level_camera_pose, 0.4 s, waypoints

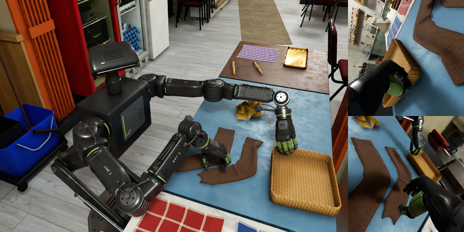R 137 793 794, -2 100 -1, 98 2 18, 40, tips 15 20 124, 21 74 125, 4 75 125, -12 75 122, -28 77 109. L 454 827 902, 35 93 -14, 37 0 93, 1, tips 16 -37 124, 22 -53 125, 3 -53 125, -12 -52 122, -28 -51 109. Base. Camera 1661, -1 58 82, 100 3 0
R534698448498600499598502518040t500500500i500500500m500500500r500500500l500500500 L614707475535593486537500593001t500500500i500500500m500500500r500500500l500500500 B500500500

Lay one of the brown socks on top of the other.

R534698448499600499598502518040r500499500l500501500 L613706475535593486539500592000t501479492i498510495m501505497r500502499l501499500
